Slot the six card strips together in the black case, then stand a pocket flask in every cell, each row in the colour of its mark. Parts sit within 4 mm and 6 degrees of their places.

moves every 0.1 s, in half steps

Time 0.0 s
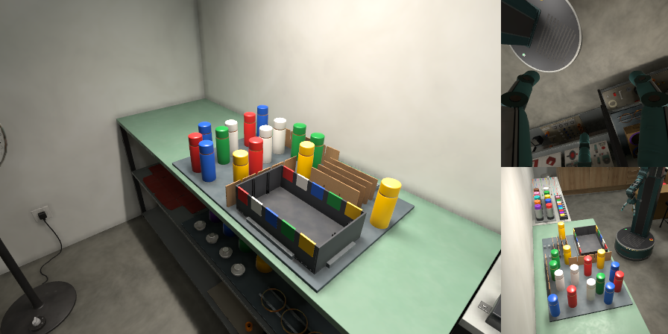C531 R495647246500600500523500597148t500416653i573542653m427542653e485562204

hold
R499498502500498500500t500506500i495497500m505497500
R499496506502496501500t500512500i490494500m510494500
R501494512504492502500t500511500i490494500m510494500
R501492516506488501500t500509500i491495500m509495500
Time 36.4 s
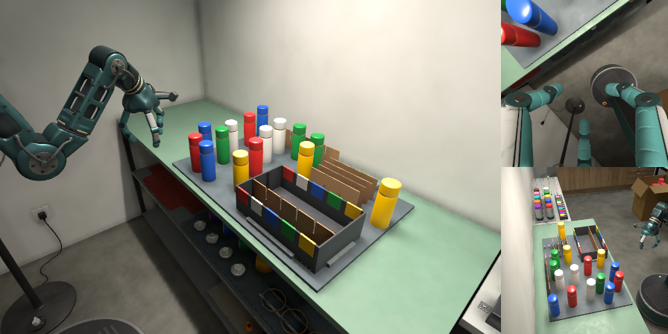C531 R422589447502600504463505407075t500454652i540523652m460523652e380575392

R501500498 B500500571
B500500565
B500500558
B500500552
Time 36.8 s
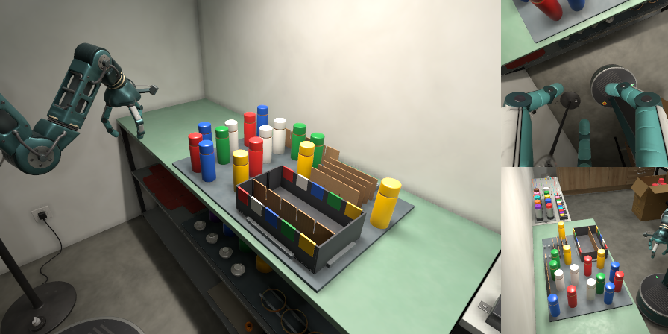C531 R405589459501600505481505402075t500454652i540523652m460523652e374575397

B500500545
B500500537
R503500499 B500500529
B500500521
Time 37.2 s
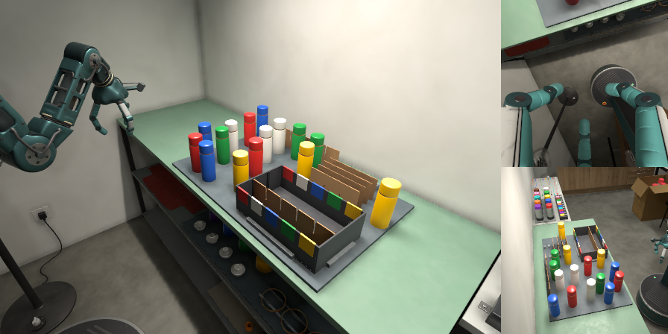C531 R394589464500600505491505401075t500454652i540523652m460523652e369575399

B500500513
B502500503
B509500492
R502500501 B522499480
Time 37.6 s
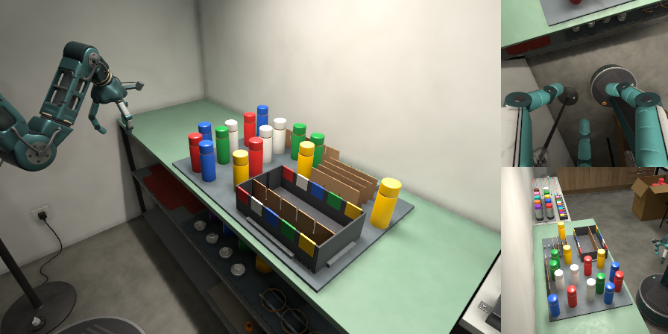C531 R395589465501600505491505401075t500454652i540523652m460523652e369575401

B537499467
R507504508 B550498458
B559497451
B564497446
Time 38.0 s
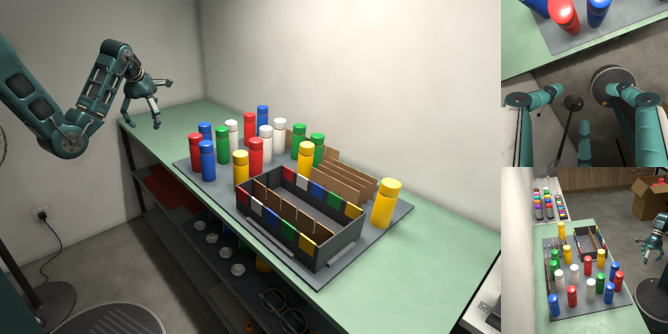C531 R418589478501600505478505402075t500454652i540523652m460523652e382575415

B565497446
B562497448
B556497452
B545498462
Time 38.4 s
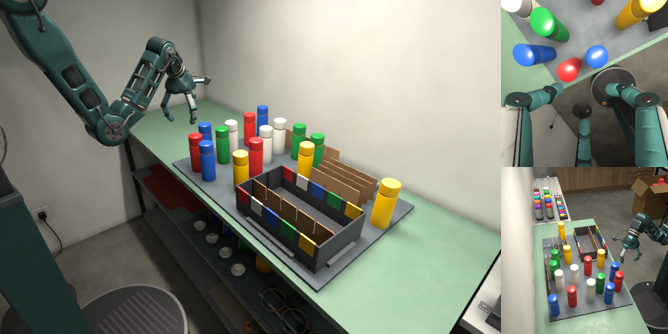C531 R446589489501600504464505407075t500454652i540523652m460523652e401575432

B532499474
B518499486
R492496494
B501499499
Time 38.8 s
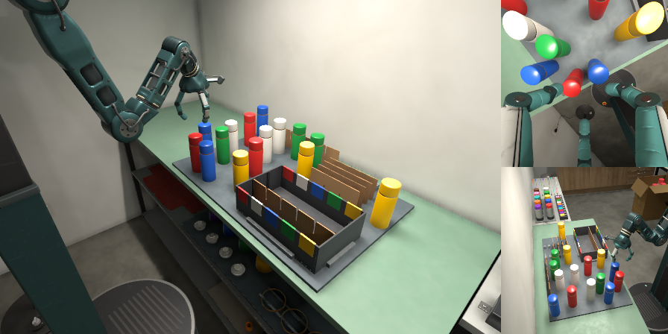C531 R453589491501600504461504408075t500454652i540523652m460523652e409575438

B501499498
B503499496
B504499496
B505499496
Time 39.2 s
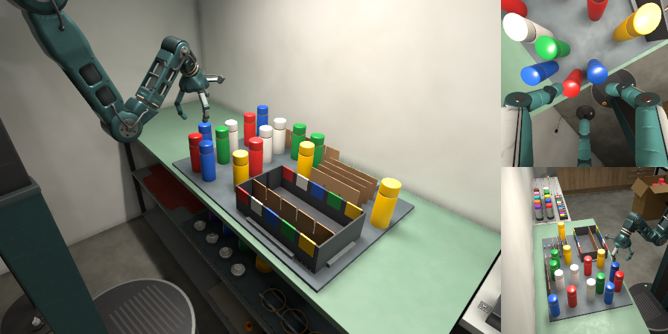C531 R454589491502600504460505408075t500454652i540523652m460523652e410575438

B506499495
B506499494
R498498499 B507499494
B508499494
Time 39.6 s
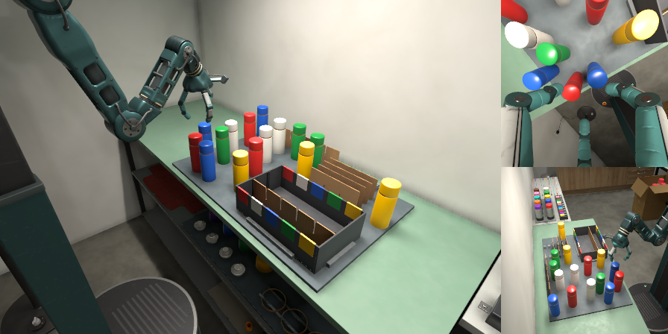C531 R457589492502600505459505409075t500454652i540523652m460523652e412575439

B509499494
B510499493
B510499493
B510499493
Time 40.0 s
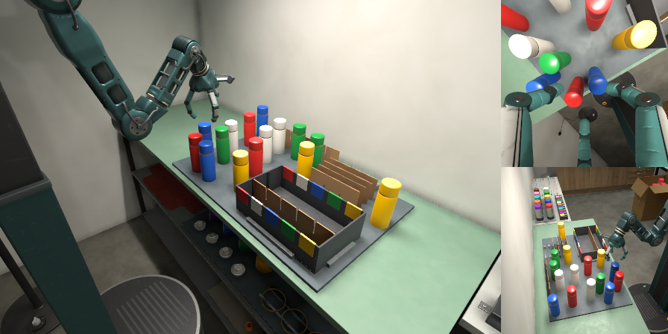C531 R462589493502600504457505410075t500454652i540523652m460523652e415575441

B510499493
B511499491
B512499491
B512499491
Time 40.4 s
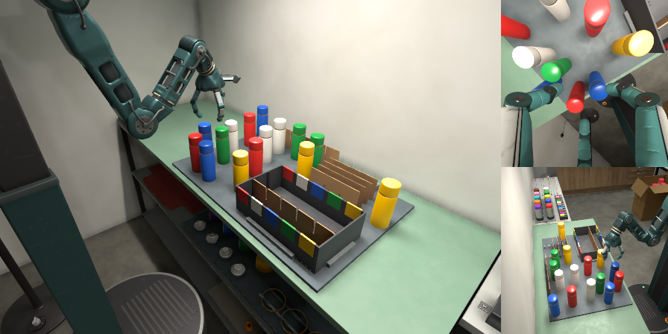C531 R468589494502600504454505411075t500454652i540523652m460523652e419575444

B511499492
B511499492
B511499491
B511499491
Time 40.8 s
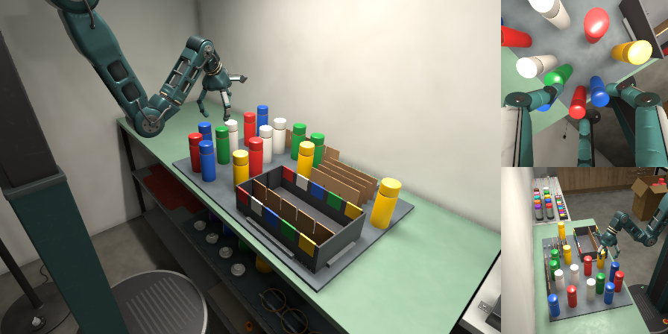C531 R473589495502600504452505413075t500454652i540523652m460523652e423575446

B511499492
B510499493
B510500493
B509500493
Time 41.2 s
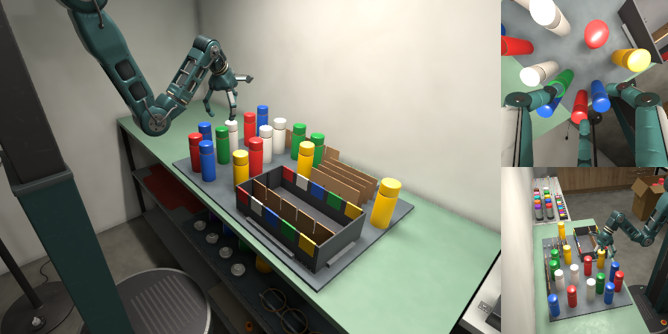C531 R478589496502600504450505414075t500454652i540523652m460523652e427575448

B509500493
B508500493
B507500493
B506500494
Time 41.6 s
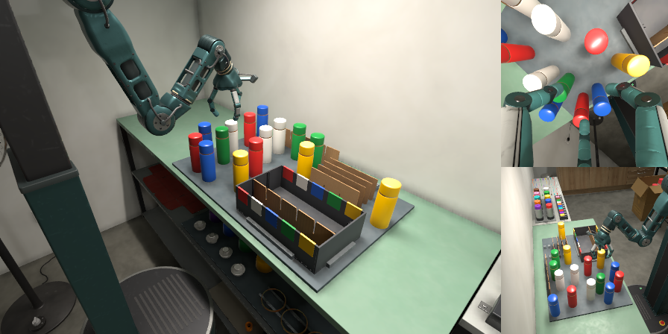C531 R482589497502600504448505415075t500454652i540523652m460523652e430575450

B505500495
B505500495
B504500496
B503500497
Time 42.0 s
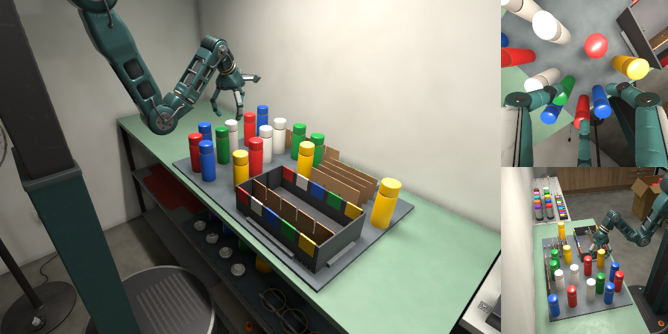C531 R484589497502600504447505415075t500454652i540523652m460523652e432575451

B502500498
hold
hold
hold
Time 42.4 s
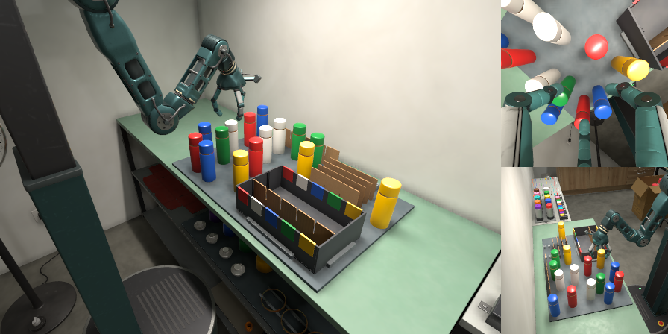C531 R484589497502600504447505415075t500454652i540523652m460523652e433575451

B500500500
hold
hold
hold
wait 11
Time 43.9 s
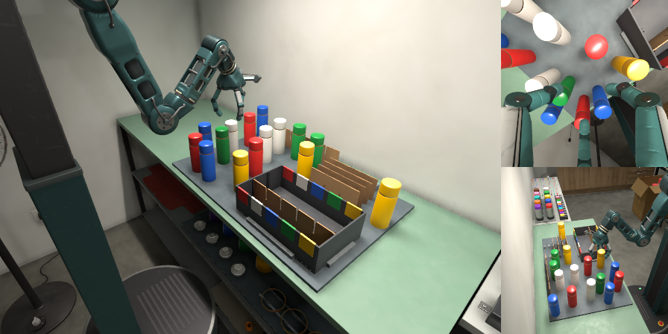C531 R484589497502600504447505415075t500454652i540523652m460523652e433575451

R519494507
R541486517503502499500
R572474530504502497500
R594466541504504497500
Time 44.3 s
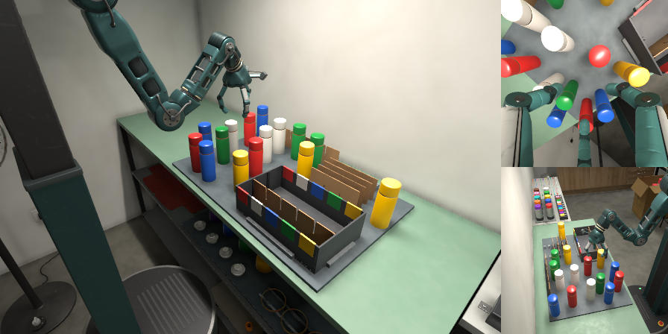C531 R492586500503600505446506416075t500454652i540523652m460523652e439573454

R611460547504504495500
R617460547506504496500
R619458548507504495500
R617456547507504495500
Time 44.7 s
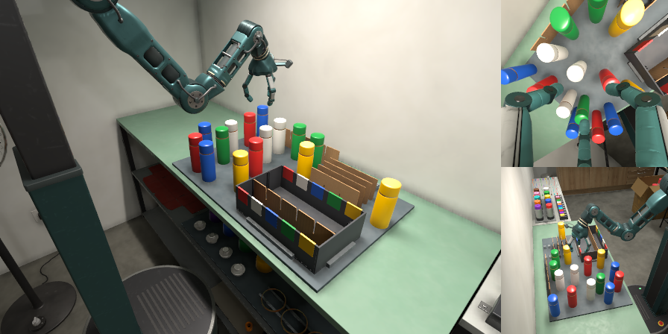C531 R516578510505599509444510418075t500454652i540523652m460523652e457561463

R616456549505504494500
R616458549505504494500
R614460548505504494500
R605462544506504496500
